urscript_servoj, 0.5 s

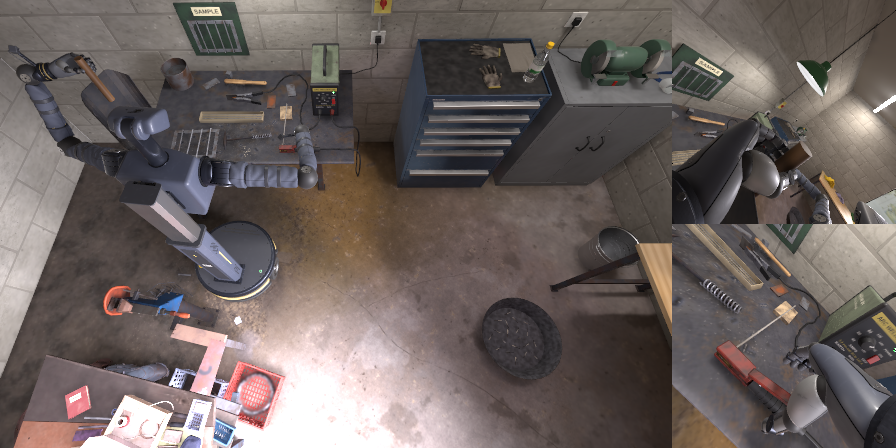R joints 33 85 -48 104 83 -39 -1, 491 -428 879, 0 0 -100, 95 32 0, 87, tips 15 -4 124, 21 97 125, 4 100 125, -12 102 121, -28 99 105. L joints 49 69 17 101 140 -79 71, 331 313 1420, -29 -96 0, -96 29 0, 21, tips 15 -28 124, 21 -65 125, 4 -65 125, -13 -64 122, -27 -61 109. Torso joints 680. Base. Camera -596 -772 2280, 41 6 -91, 12 -99 -1
servoj([0.5761, 1.4812, -0.8436, 1.8134, 1.4443, -0.6843, -0.0194]) # right
rq_move(23) # right
set_thumb([0.015, -0.004, 0.124]) # right
set_index([0.021, 0.097, 0.125]) # right
set_middle([0.004, 0.100, 0.125]) # right
set_ring([-0.012, 0.102, 0.121]) # right
set_little([-0.028, 0.099, 0.105]) # right
servoj([0.8471, 1.2009, 0.3044, 1.7715, 2.4489, -1.3712, 1.2460]) # left
rq_move(198) # left
set_thumb([0.015, -0.028, 0.124]) # left
set_index([0.021, -0.065, 0.125]) # left
set_middle([0.004, -0.065, 0.125]) # left
set_ring([-0.013, -0.064, 0.122]) # left
set_little([-0.027, -0.061, 0.109]) # left
set_torso([0.680])
set_base([0.000, 0.000, 0.0000])

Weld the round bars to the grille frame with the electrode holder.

servoj([0.5084, 1.4053, -0.8890, 1.7417, 1.3692, -0.5823, -0.0232]) # right
rq_move(127) # right
set_thumb([0.015, 0.015, 0.124]) # right
set_index([0.021, 0.079, 0.125]) # right
set_middle([0.004, 0.077, 0.125]) # right
set_ring([-0.012, 0.077, 0.121]) # right
set_little([-0.028, 0.079, 0.109]) # right
servoj([0.8489, 1.2028, 0.3031, 1.7720, 2.4502, -1.3698, 1.2482]) # left
rq_move(238) # left
set_thumb([0.020, -0.065, 0.108]) # left
set_index([0.020, -0.044, 0.117]) # left
set_middle([0.004, -0.054, 0.121]) # left
set_ring([-0.012, -0.059, 0.120]) # left
set_little([-0.027, -0.062, 0.109]) # left
set_base([0.000, 0.000, 0.0004])
